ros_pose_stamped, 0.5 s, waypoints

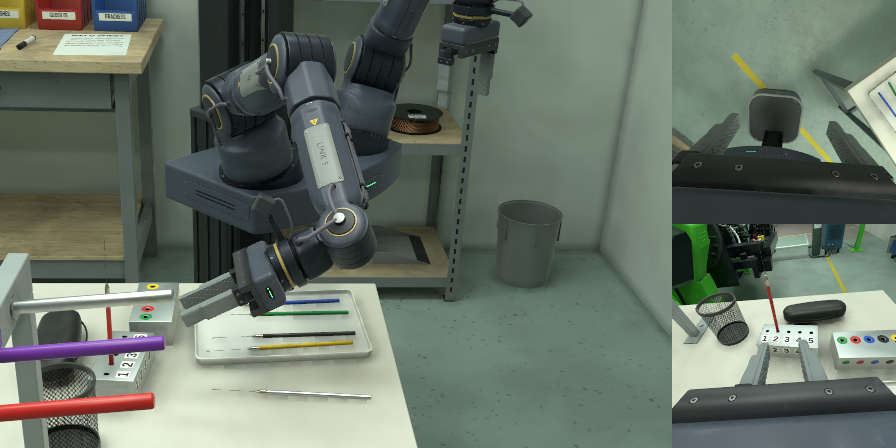R 435 -649 107, -57 -71 -42, -77 64 -4, 36. L 444 -45 285, 0 0 -100, 0 -100 0, 110. Camera 1223 -1320 680, -58 71 -40, 76 65 4
right_pose: {position: {x: 0.4352, y: -0.6493, z: 0.1072}, orientation: {x: 0.348, y: -0.767, z: 0.243, w: 0.481}}
right_gripper: {position: 0.0357}
left_pose: {position: {x: 0.4435, y: -0.0453, z: 0.2848}, orientation: {x: -1.000, y: 0.000, z: 0.001, w: 0.001}}
left_gripper: {position: 0.1100}

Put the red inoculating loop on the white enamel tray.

right_pose: {position: {x: 0.4390, y: -0.6620, z: 0.0910}, orientation: {x: 0.373, y: -0.729, z: 0.263, w: 0.510}}
left_pose: {position: {x: 0.4435, y: -0.0452, z: 0.2848}, orientation: {x: -1.000, y: 0.000, z: 0.001, w: 0.001}}
